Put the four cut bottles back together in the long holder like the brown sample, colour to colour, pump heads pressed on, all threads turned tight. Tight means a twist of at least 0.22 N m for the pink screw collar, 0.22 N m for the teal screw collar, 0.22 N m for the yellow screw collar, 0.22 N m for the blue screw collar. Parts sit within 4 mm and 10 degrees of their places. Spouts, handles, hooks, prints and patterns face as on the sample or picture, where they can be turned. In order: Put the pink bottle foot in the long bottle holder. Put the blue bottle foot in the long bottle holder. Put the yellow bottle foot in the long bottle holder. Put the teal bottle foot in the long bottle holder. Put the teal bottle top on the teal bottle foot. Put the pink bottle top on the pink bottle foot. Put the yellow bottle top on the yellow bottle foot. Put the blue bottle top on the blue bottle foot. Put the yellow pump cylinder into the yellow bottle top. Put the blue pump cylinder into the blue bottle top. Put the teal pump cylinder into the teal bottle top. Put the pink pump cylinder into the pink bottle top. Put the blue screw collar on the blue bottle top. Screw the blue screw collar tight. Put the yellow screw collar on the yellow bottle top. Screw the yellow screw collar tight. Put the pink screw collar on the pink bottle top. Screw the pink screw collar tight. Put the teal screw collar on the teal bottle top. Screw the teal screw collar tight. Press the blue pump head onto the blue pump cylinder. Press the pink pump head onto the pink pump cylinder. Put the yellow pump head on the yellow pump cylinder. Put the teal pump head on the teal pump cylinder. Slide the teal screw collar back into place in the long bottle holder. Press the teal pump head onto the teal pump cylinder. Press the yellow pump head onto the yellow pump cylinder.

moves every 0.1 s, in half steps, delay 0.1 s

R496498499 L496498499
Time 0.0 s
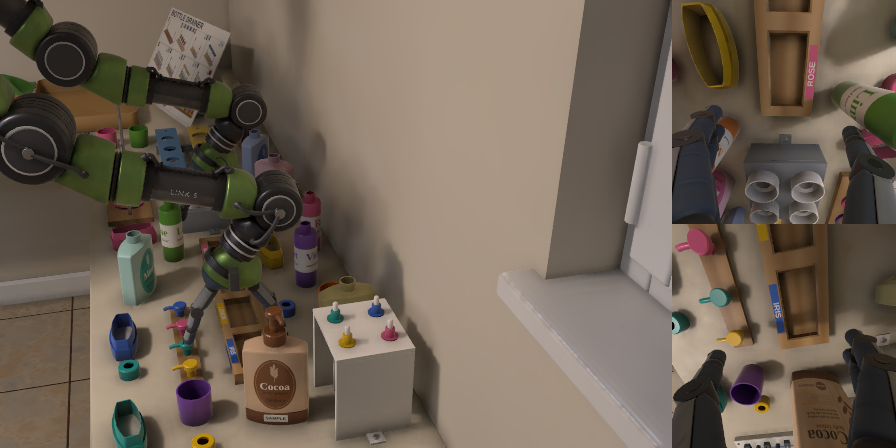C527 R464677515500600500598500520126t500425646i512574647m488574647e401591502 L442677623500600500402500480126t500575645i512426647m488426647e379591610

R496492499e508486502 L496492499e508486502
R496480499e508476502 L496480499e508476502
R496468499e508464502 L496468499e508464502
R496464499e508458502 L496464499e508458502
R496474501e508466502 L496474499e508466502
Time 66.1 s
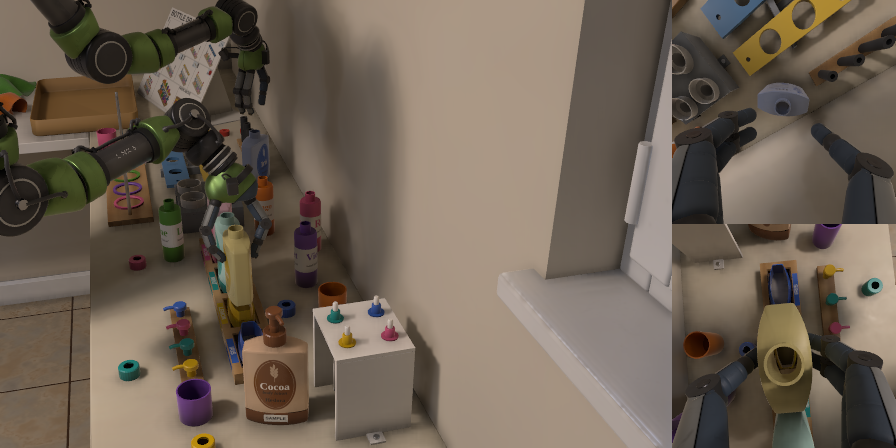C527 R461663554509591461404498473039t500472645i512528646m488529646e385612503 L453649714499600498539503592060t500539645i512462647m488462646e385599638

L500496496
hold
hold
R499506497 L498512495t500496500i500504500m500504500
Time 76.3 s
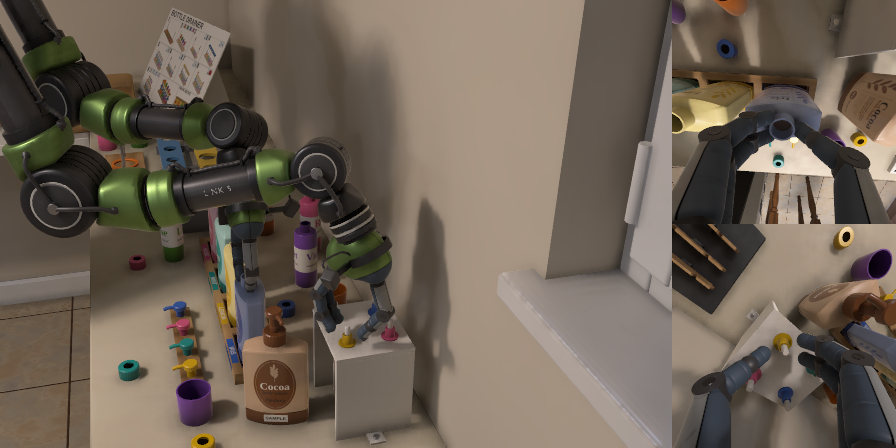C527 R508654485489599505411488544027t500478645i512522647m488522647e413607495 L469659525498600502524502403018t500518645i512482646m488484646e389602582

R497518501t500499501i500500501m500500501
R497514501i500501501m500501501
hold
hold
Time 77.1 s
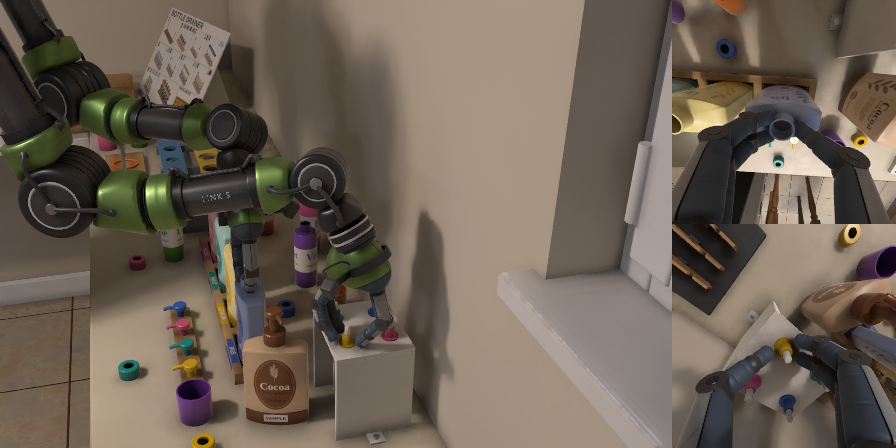C527 R509657485490599505411489544018t500482646i512517647m488517647e413607495 L469659525498600502524502403020t500519645i512481646m488483646e389601582

Ri500495500m500495500 Lt500503500i500497500m500497500
Rt500500499i500495500m500495500 Lt500504500i500496500m500496500
R495502502t500498500i500495500m500495500 Lt500507500i500492500m500492500
Ri500495500m500495500 Li500494500
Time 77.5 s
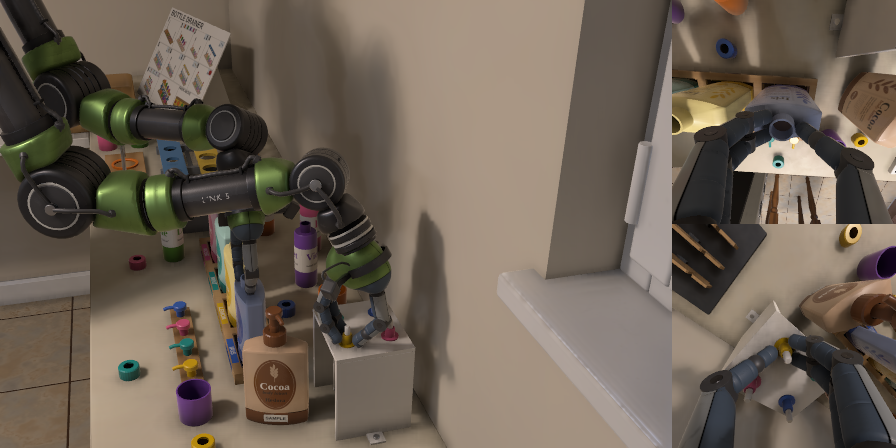C527 R509657485490599505411488543012t500484645i512513647m488513647e412607495 L468659525498600502524503403027t500522645i512478646m488479646e389602582

Ri500495500m500495500 Li500497500
Ri500495500m500494500
Ri500497500m500497500
Rt500502500i500498499m500497499
Rt500505498i500496497m500495497
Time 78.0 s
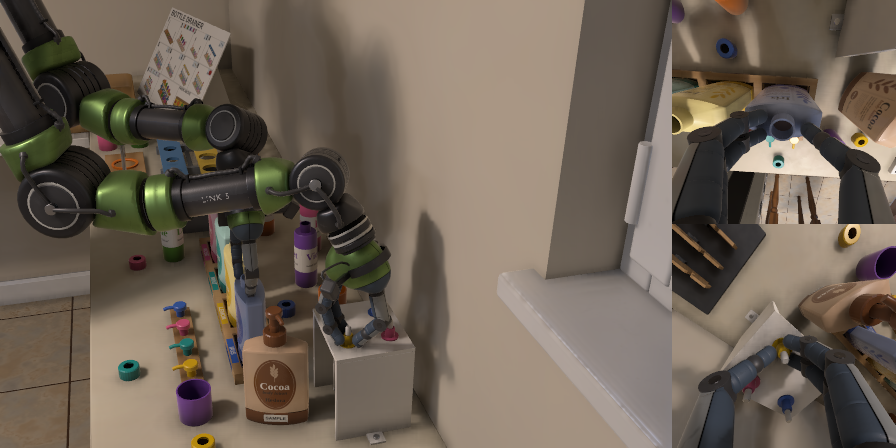C527 R508657485489599505411488543007t500483645i512507647m488508647e412607495 L468659525498600502524502403037t500527646i512474646m488474646e389602582

Rt500507498i500495497m500494497
hold
Rt500506498i500495498 L497490501
Rm500494497 L497478501
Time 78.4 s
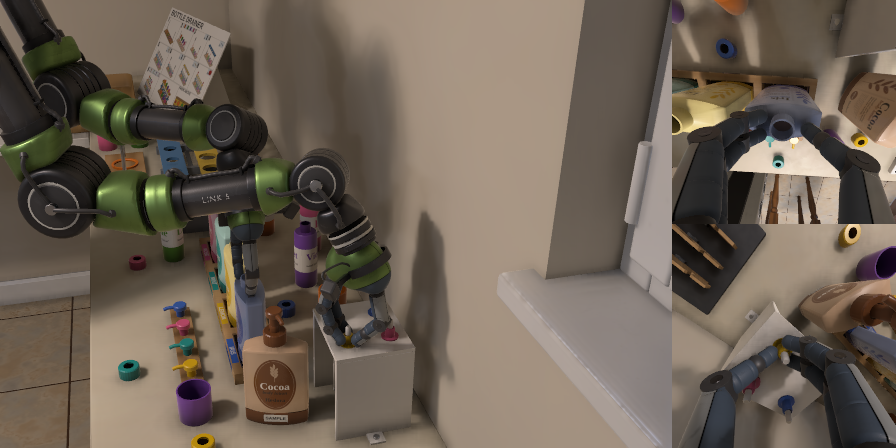C527 R508658485489599505411488543004t500486644i512507646m488507646e412607495 L469659525498600502524502403037t500527646i512474646m488474646e389602582

L498460506500498500500
L497440514500496500500
L498432540500492500500
L497434576500486500500
